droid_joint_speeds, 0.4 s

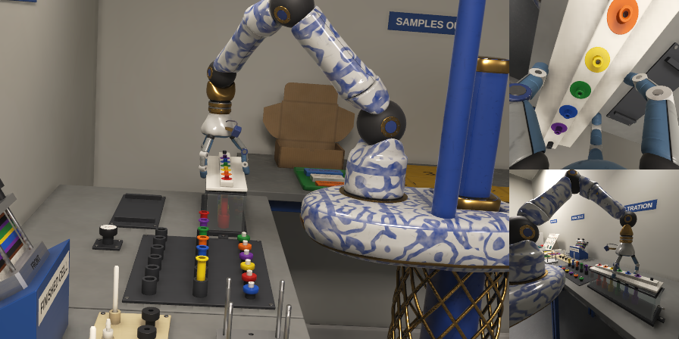R joints -11 39 -54 110 40 52 -63, 429 -220 123, -1 0 -100, 100 0 -1, 111, tips 0 -79 145, 45 31 149, -46 32 149. Torso joints 568. Base. Camera 450 1570 512, -7 -98 -21, -100 5 7

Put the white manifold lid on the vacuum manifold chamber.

[0.03, 0.03, 0.05, 0.02, 0.04, -0.05, -0.03, 0.33, 0.000, 0.000, 0.000, -0.003, -0.003, 0.000, 0.002, -0.003, 0.000, 0.000, 0.000, 0.000, 0.000]
